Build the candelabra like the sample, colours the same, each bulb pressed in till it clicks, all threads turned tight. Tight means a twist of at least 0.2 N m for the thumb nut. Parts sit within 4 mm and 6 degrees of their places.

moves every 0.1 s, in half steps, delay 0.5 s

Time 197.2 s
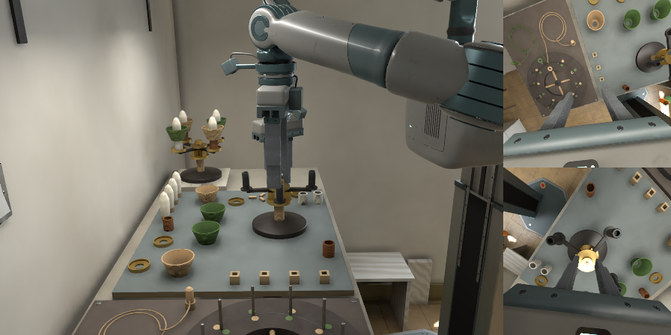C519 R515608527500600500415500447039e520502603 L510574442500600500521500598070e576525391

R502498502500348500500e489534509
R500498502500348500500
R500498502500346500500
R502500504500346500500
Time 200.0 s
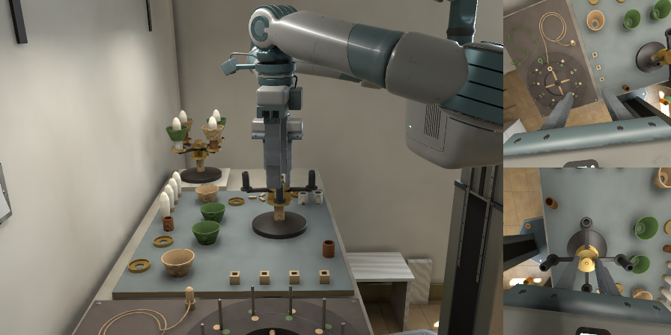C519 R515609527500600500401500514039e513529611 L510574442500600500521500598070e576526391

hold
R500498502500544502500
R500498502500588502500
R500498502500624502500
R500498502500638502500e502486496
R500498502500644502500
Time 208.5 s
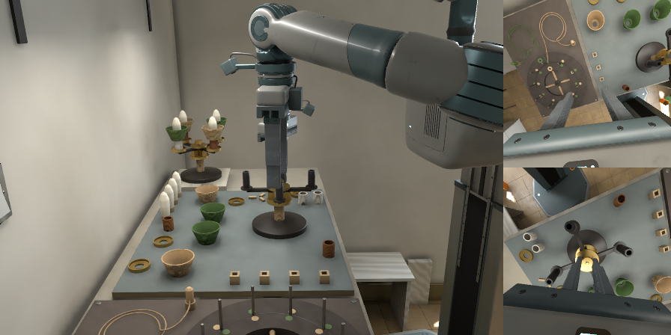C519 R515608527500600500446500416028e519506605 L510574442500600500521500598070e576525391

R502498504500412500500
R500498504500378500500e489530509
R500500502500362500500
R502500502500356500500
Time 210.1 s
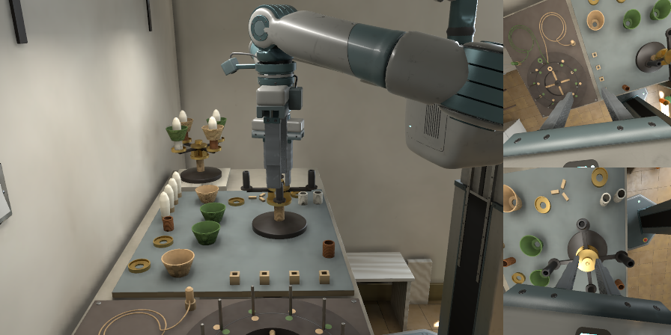C519 R515608527500600500598500479039e515517609 L510574442500600500521500598070e576525391

R463460562500456500500
R458482568500452500500
R456498570500450500500
R456510570500448500500
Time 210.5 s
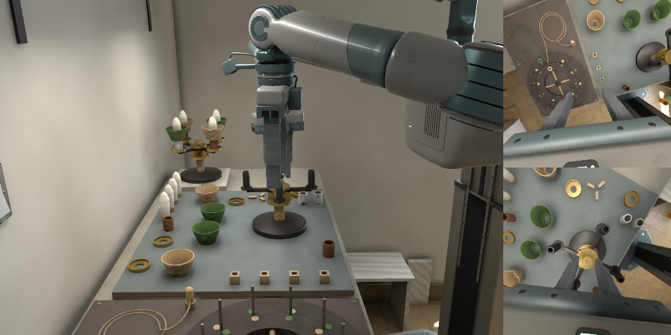C519 R515603528500600500597500525039e516516611 L510574442500600500521500598070e576525391

R458516568500448500500
R458518568500448500500
R458520568500448500500
R456520570502448500500e510528545
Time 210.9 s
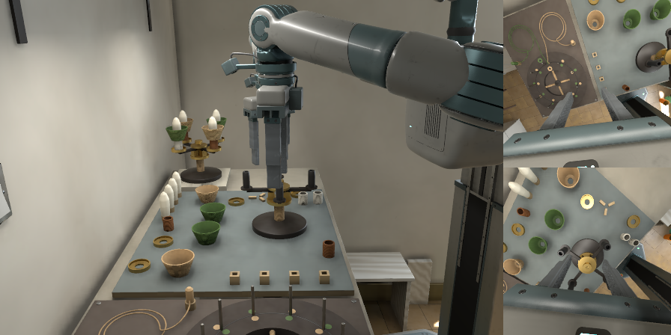C519 R509595536500600500589500546076e518514620 L510574442500600500521500598070e576525391

R456522570502448500500e512526547
R456526570500450502500e512526541
R458534568500450502500 L502498502
R458550568500448500500
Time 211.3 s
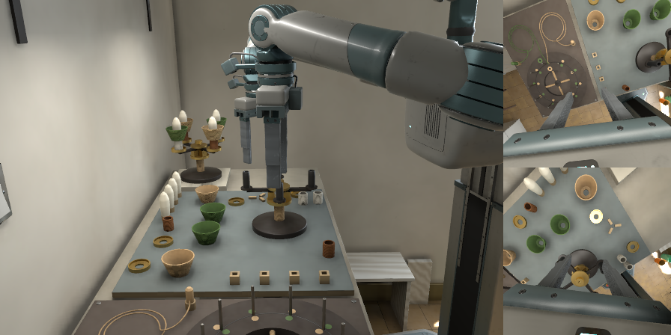C519 R502597547500600499572500569076e520519630 L510574442500600500521500598070e576525391

R458568568500448500500
R461594562500454500500
R467614553500460502500
R478624540500470502500e497566508
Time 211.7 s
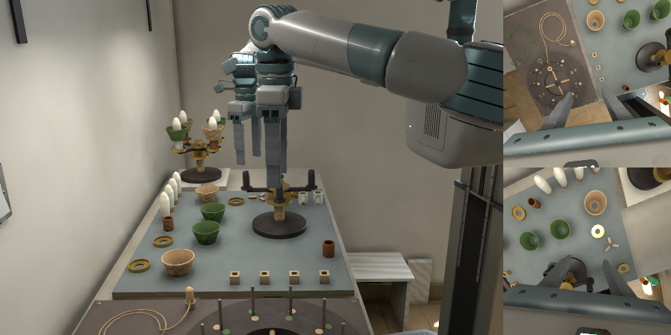C519 R495600557500600500550500587076e522523638 L510574442500600500521500598070e576525391

R484622528500480502500
R493600515
R497574508
R500544504
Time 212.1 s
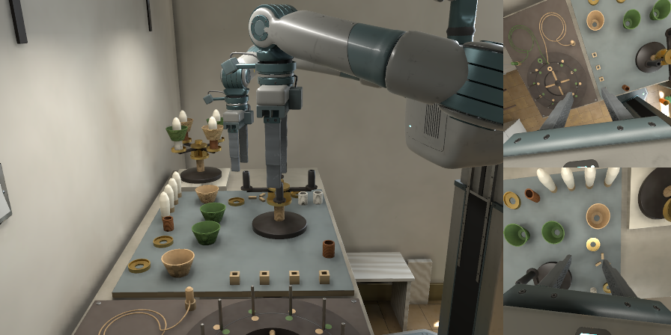C519 R488610568501600500525500597076e523531645 L510574442500600500521500598070e576525391

R502520502
hold
hold
hold
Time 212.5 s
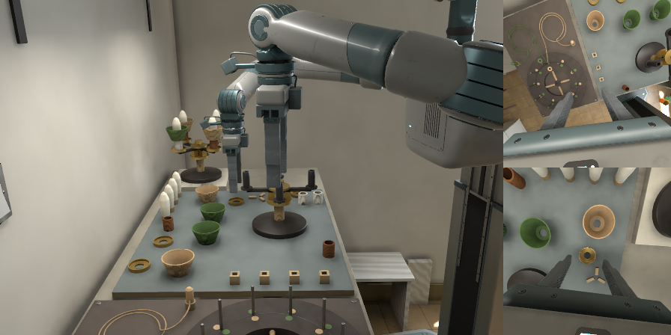C519 R484631573501600500511500599076e523542646 L509574442500600500521500598070e576525391

hold
hold
R502498500
R502498498
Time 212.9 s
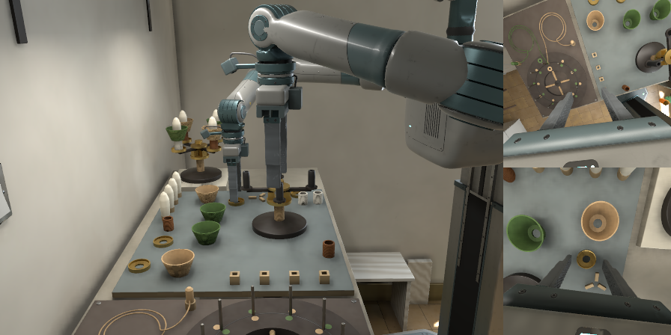C519 R484635573500600500511500599076e523543646 L510574442500600500521500598070e576525391

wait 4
R502512500
R502524500
R502530500
R502528502
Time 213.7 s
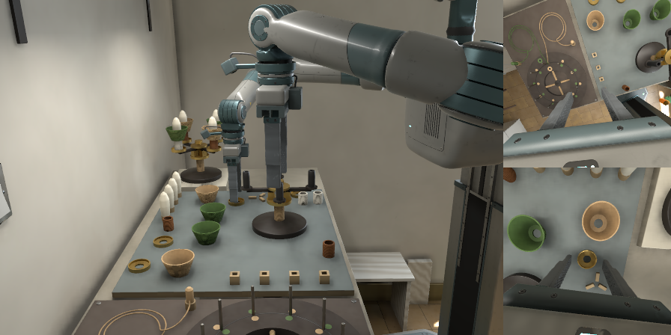C519 R484635573500600500511500599076e523544646 L510574442500600500521500598070e576525391

hold
hold
hold
R502500500500500500460
R502500500500498500460
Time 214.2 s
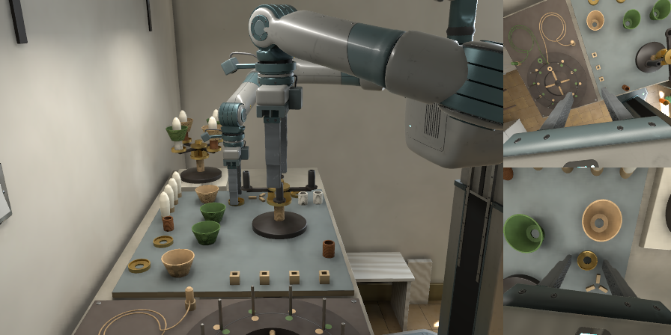C519 R484638573500600500511500599076e522545645 L510574442500600500521500598070e576525391

R502498500500498500460
R502498502500500500460
R502494502500500500490
R502474502500500500490
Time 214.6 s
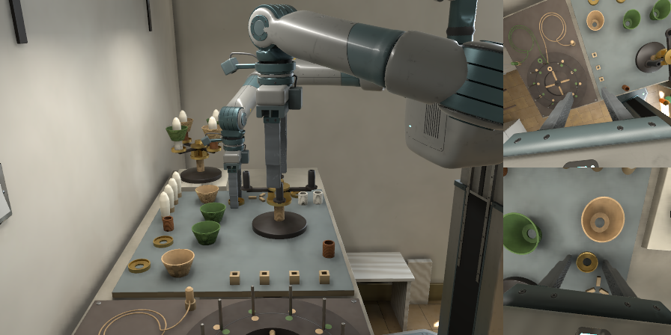C519 R484640573500600500511500599076e522546645 L510574442500600500521500598070e576525391

R504448500500500500490
R510412495500498500500
R519386488500496500500e504442504
R532372477500492500500e501432494
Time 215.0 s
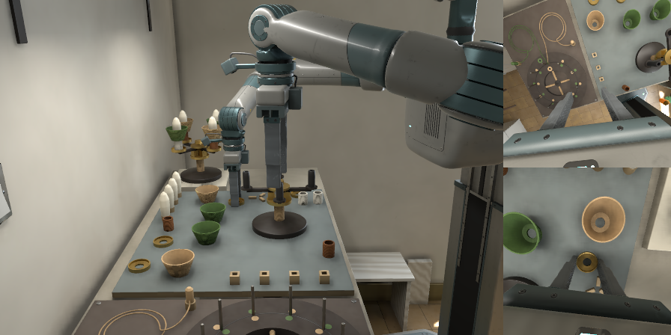C519 R484640573500600500510500599051e522547645 L510574442500600500521500598070e576525391

R547372468502490500500e501430490
R564380456502486500500e498436482
R576388447500484500500e498438478
R585398440500482498500
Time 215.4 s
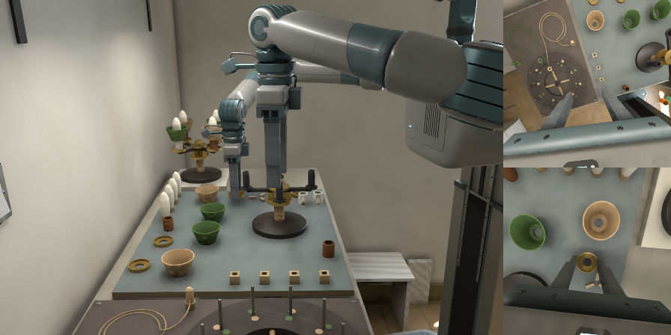C519 R485632572500600500510500600051e523544646 L509574442500600500521500598070e576525391

R591404438500480498500
R595414435500478498500
R595426435500478498500
R585452440500480498500
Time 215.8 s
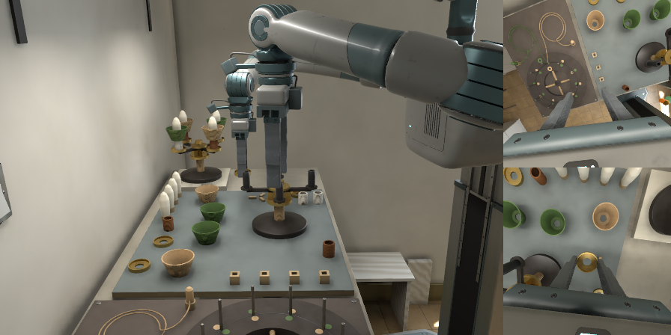C519 R492612567499600500504500600051e524533646 L510574442500600500521500598070e576525391

R572482451500484498500
R549510467e487496467
R529526483500494500500
R513524493
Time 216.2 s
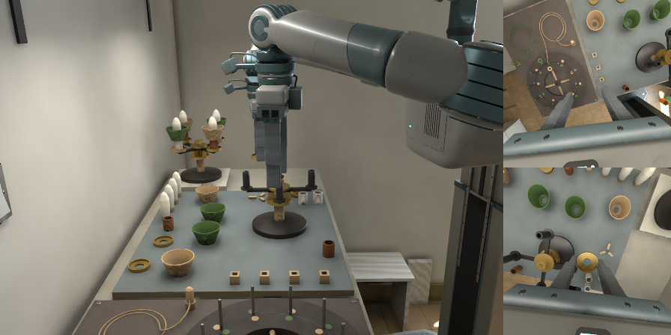C519 R506598557499600500493500600051e523523641 L510574442500600500521500598070e576525391

hold
hold
hold
hold
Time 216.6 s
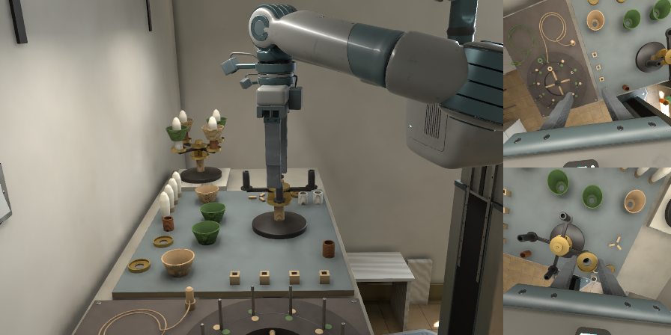C519 R516595549500600500485500599051e521519634 L510574442500600500521500598070e576525391

hold
hold
R502500504
hold
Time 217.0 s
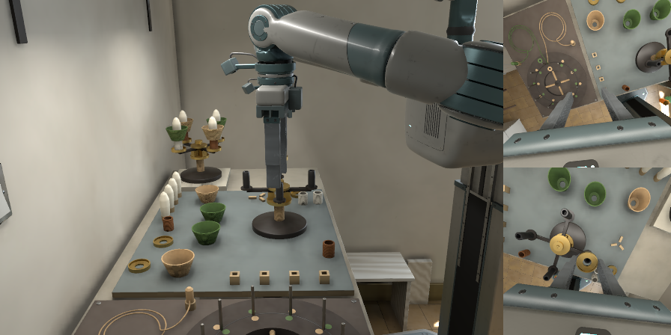C519 R517597549500600500484500599051e520520633 L510574442500600500521500598070e576525391

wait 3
R500504502
R500512502
R500524502
R500536502
R500550502
R500558502
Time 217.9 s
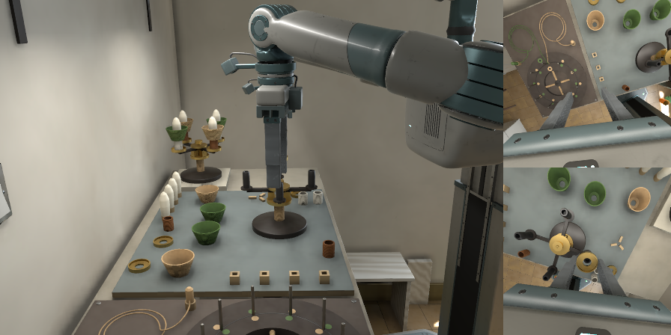C519 R517598549500600500484500599051e520520633 L510574442500600500521500598070e576525391

R502552502
R502538502
hold
R502508502
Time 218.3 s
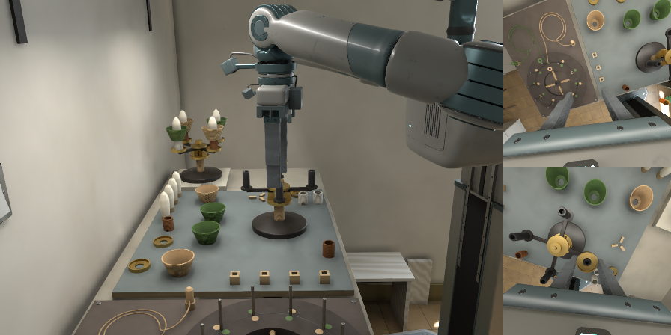C519 R517602549500600500484500599051e520522633 L510574442500600500521500598070e576525391

hold
hold
hold
R502502502500500500514
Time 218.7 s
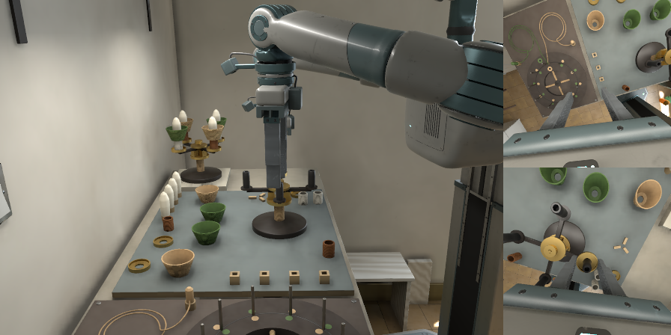C519 R516610549500600500484500599051e518528633 L509574442500600500521500598070e576525391

hold
hold
hold
R502482502
R502458502
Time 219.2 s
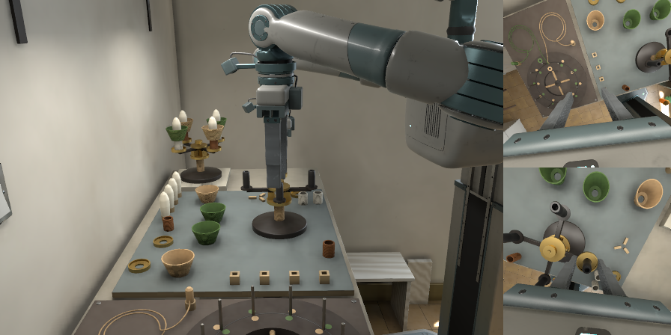C519 R516610549500600500484500599065e518528633 L510574442500600500521500598070e576525391

R505426508500498500500e513454509
R512398519500492500500e522440520
R522404538500484500511
R536438561500474500500
R543490580500466500500
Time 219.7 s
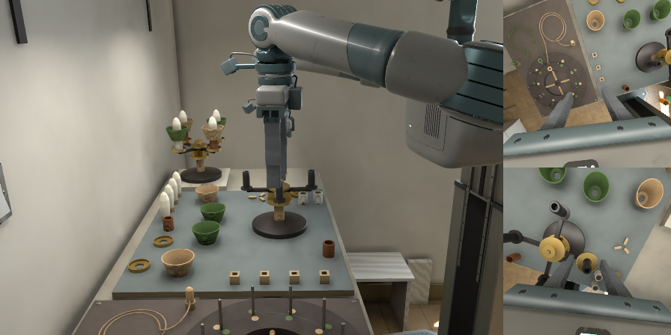C519 R517610549500600500484500599065e518528633 L510574442500600500521500598070e576525391

R551542594500462498500
R553576602500460498500e540558593
R553594604500458498500e544568592
R553604598500458500500e548570592
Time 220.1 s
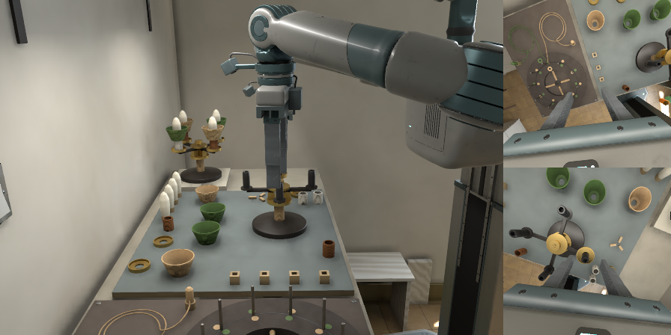C519 R518597551500600500481500598076e521521636 L510574442500600500521500598070e576525391

R552612590500462500500e548576582
R545620578502468500500e540578565
R536622563502474500500e533580551
R526612544500482500500e523570532
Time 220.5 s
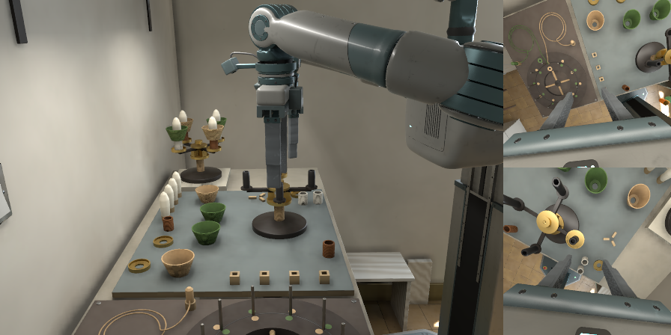C519 R525602567500600500460500592076e529527653 L510574442500600500521500598070e576525391

R516590525500488500500
R509560513
R505532506
hold
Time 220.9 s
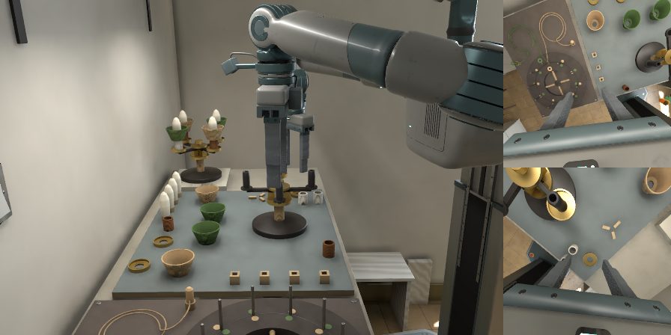C519 R532617579500600500444500583076e535536663 L510574442500600500521500598070e576525391

hold
hold
hold
hold
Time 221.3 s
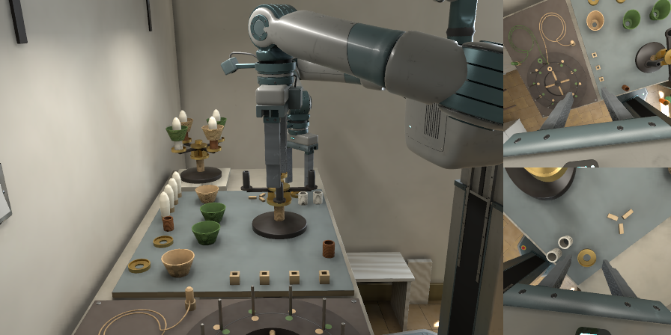C519 R535633585501600500437500578076e538545667 L509574442500600500521500598070e576526392

hold
R502498498
hold
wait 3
R504512500
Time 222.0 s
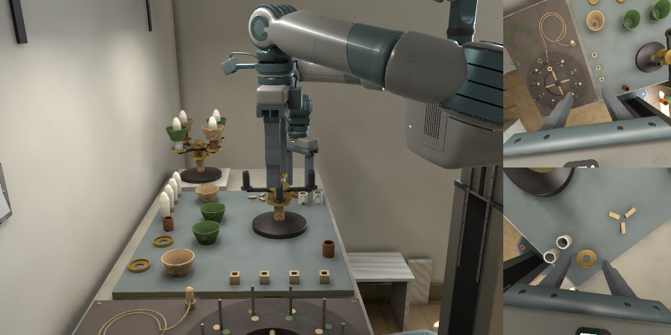C519 R535635585500600500437500578076e538546667 L510574442500600500521500598070e576526392

R504526500
R504532500
R502528500
R502518500
hold
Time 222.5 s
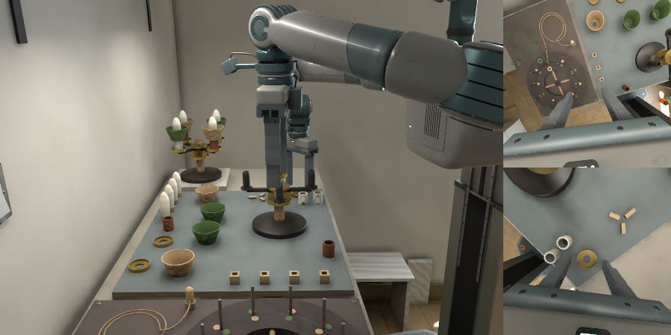C519 R535635585500600500437500578076e537546667 L510574442500600500521500598070e576526392

hold
R502500500500500500460
R502498500500500500460
R502498500500500500460
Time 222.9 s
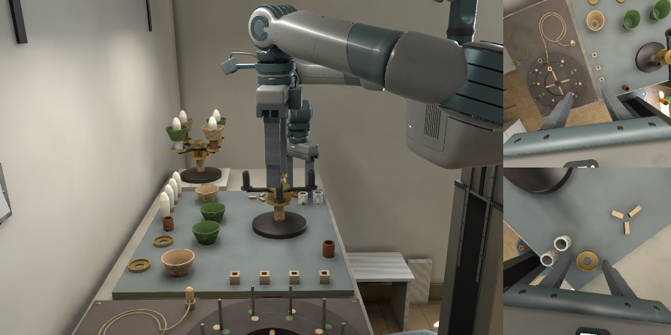C519 R535640585500600500437500578076e537549666 L509574442500600500521500598070e576526392

R502498500500500500460
R500494500500500502490
R502474498500500502490
R501450494500502500490
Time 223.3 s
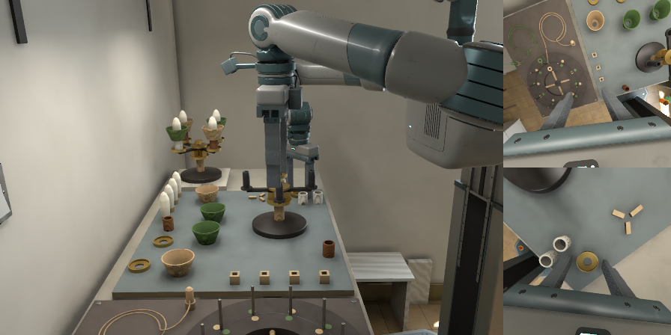C519 R535640585500600500437500578058e537550666 L510574442500600500521500598070e576526392

R504420476500508500500e484452481
R504400451500512500500e466440457
R505392425500518500500e447430428
R506398407500524500500
R507404395500528500500
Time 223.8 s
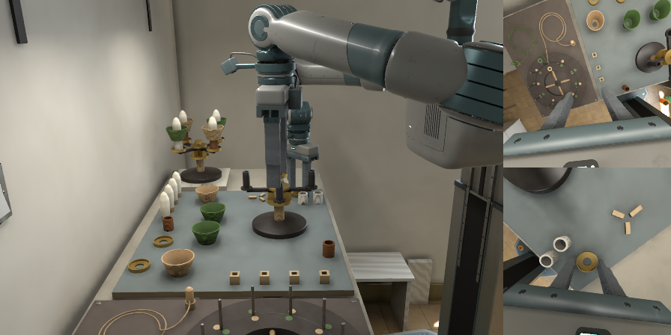C519 R535639585500600500437500578051e537549666 L509574442500600500521500598070e576526392

R506410387500530500500
R508414385500530498500e445436376
R508416383500530498500
R508416383498530500500
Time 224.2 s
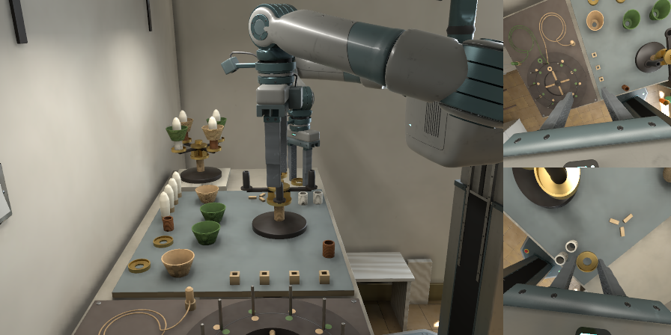C519 R535626579500600500441500581051e533541661 L510574442500600500521500598070e576525391

R507416381498530500500
R507420381498530500500e477438380
R508430383500530500500
R507456395500528500500
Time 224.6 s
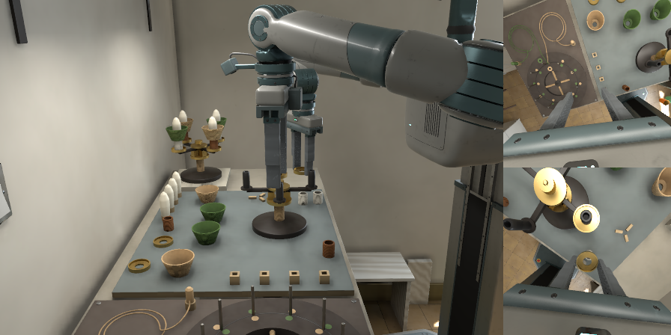C519 R536611562500600501455499589051e523531644 L509574442500600500521500598070e576525391

R506486413498522500500 L502498502
R505512443498514500500
R503526470498508500500
R503524490
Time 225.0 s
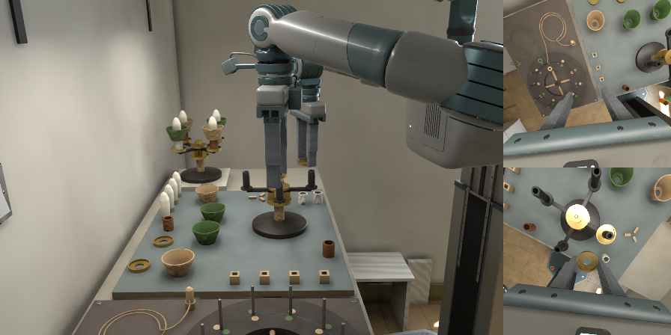C519 R536599543500600500470500595051e517521624 L510574442500600500521500598070e576525391

hold
R502506502
hold
hold
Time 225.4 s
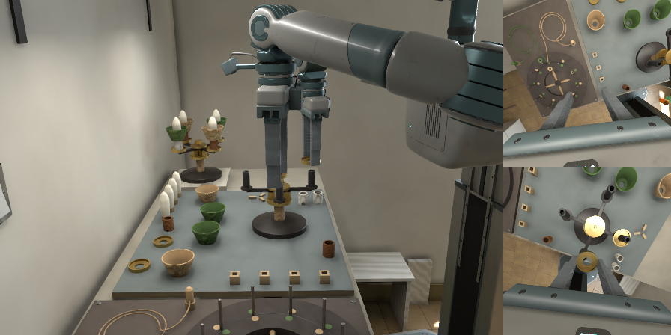C519 R537595527500600501483499599051e515517608 L510574442500600500521500598070e576525391

hold
hold
hold
R502498504
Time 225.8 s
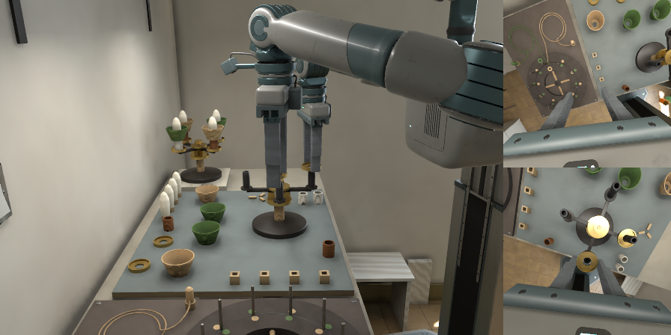C519 R537597526500600500484500599051e515518607 L510574442500600500521500598070e576525391

R503498506
hold
hold
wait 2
R504504502
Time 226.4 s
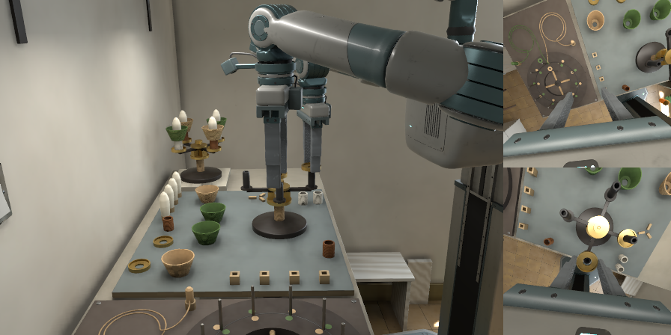C519 R537598526500600500484500599051e515518607 L510574442500600500521500598070e576525391

R504512502
R504526502
R502536502e494522499
R502550502e493528493
R502558504
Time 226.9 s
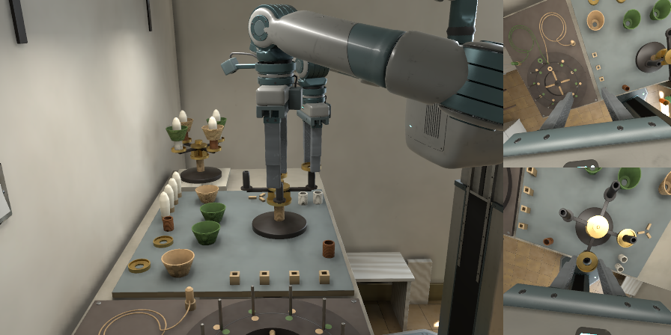C519 R537598527500600500484500599051e515518607 L510574442500600500521500598070e576525391

R504552504
R502538502
R502522502
hold
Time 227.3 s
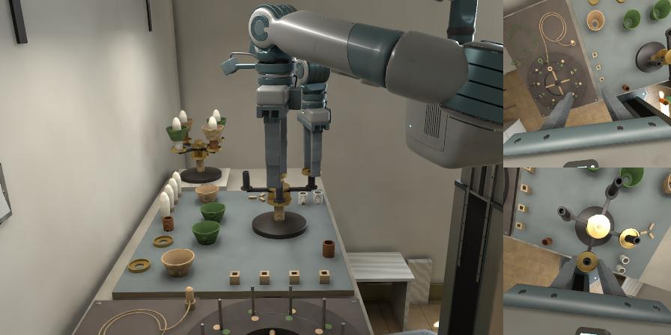C519 R538602526500600500484500599051e514520607 L510574442500600500521500598070e576525391

R502502502
hold
hold
R502500502500500500514
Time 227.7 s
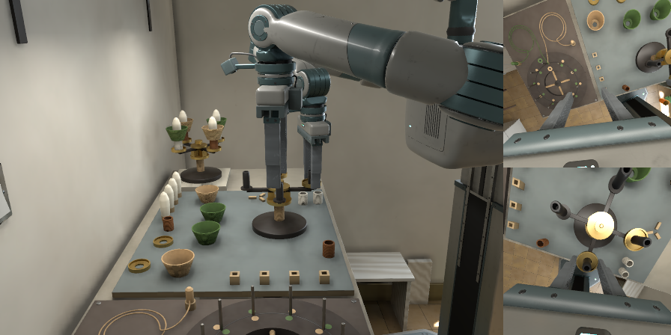C519 R538610527500600500484500599051e513525606 L509574442500600500521500598070e576525391

hold
hold
hold
R502484504
R500460504
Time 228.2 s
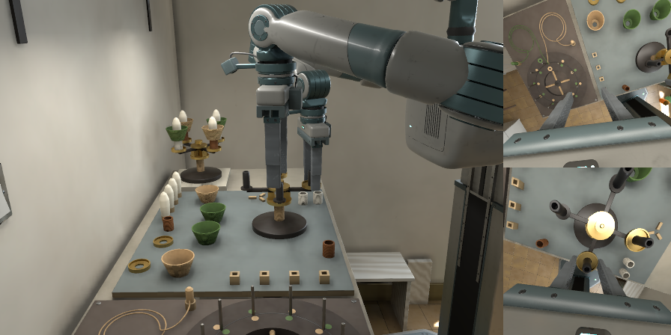C519 R538610526500600500484500599051e513526606 L510574442500600500521500598070e576525391

R490430501
R472404497498500502500
R443400493498500504511
R408418486499500508500e511460511
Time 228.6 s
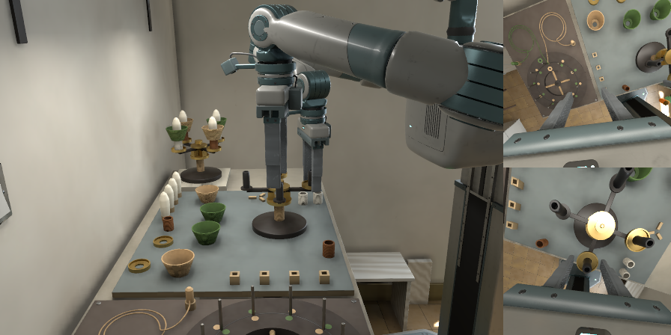C519 R538610526500600500484500599065e513526606 L510574442500600500521500598070e576525391

R382450483499500510500e506480501
R364482480499500510500e499500492
R358504479499500512500
R353514477497500512500
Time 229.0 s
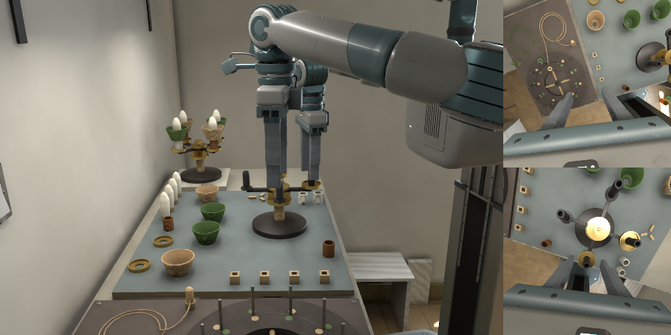C519 R535600526500600500484500599065e514521607 L510574442500600500521500598070e576525391

R353520477497500512500
R354522479497500512500
R354524479497500514500
R353524477497500514500
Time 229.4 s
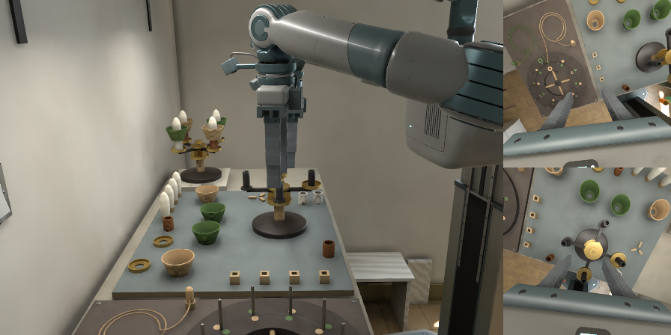C519 R517592523496600499484500599076e515516608 L510574442500600500521500598070e576525391

R351524477497500514500
R351524477499500514500e492534438
R353524477499500514500e494536428
R353526477497500514500e495536420
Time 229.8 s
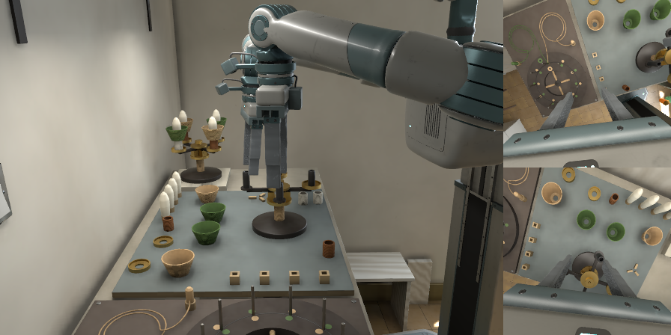C519 R494595519490600498484500599076e514521605 L510574442500600500521500598070e576525391

R360538479497500514500
R368556482497500514500
R388582484
R410606486499500510500
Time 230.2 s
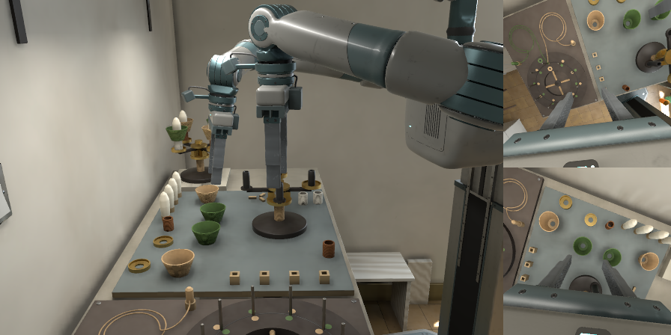C519 R471599515484599497484500599076e512526598 L509574442500600500521500598070e576525391

R435622490
R457626494499500508500
R478614498
R490590501
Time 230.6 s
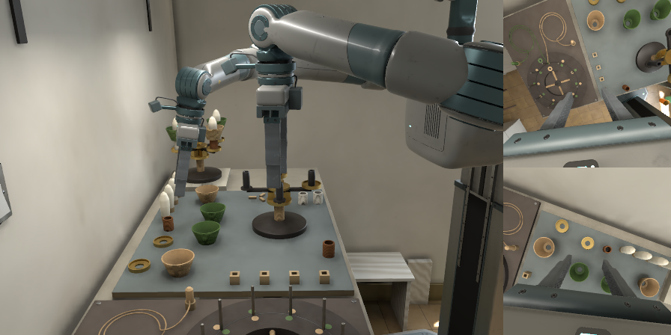C519 R449606511479598496484500599076e512532586 L510574442500600500521500598070e576525391

R498560500
R500532502
hold
hold
